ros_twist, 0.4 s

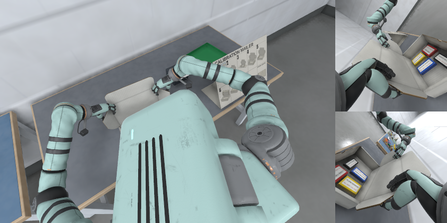R 528 -144 214, 18 15 -97, 20 96 18, 32, tips 11 13 105, 17 56 105, 4 59 105. L 531 124 215, 18 -15 -97, -18 97 -18, 32, tips 11 -14 104, 17 -56 105, 4 -60 105. Base. Camera 42 44 842, 49 -22 -84, -47 -88 -5

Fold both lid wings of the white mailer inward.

right_twist: {linear: {x: -0.017, y: 0.013, z: -0.001}, angular: {x: 0.04, y: -0.07, z: -0.50}}
right_gripper: {position: 0.022}
right_thumb: {thumb_x: 0.000, thumb_y: -0.006, thumb_z: 0.000}
right_index: {index_x: 0.000, index_y: -0.015, index_z: 0.000}
right_middle: {middle_x: 0.000, middle_y: -0.013, middle_z: 0.001}
left_twist: {linear: {x: -0.017, y: -0.017, z: -0.001}, angular: {x: -0.06, y: -0.06, z: 0.50}}
left_gripper: {position: 0.025}
left_thumb: {thumb_x: 0.000, thumb_y: 0.010, thumb_z: 0.000}
left_index: {index_x: 0.000, index_y: 0.015, index_z: 0.000}
left_middle: {middle_x: -0.002, middle_y: 0.010, middle_z: 0.001}
cmd_vel: {linear: {x: 0.000, y: 0.000}, angular: {z: 0.000}}
